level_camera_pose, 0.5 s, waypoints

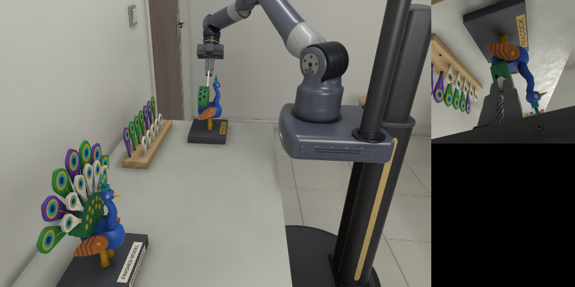R -26 401 1412, -6 78 -63, 100 0 -10, 5. Base. Camera 1392, 0 46 89, 100 0 0
R493600603494578437600500490005 B500500500

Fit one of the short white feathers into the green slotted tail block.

R493603600494578437600500491006
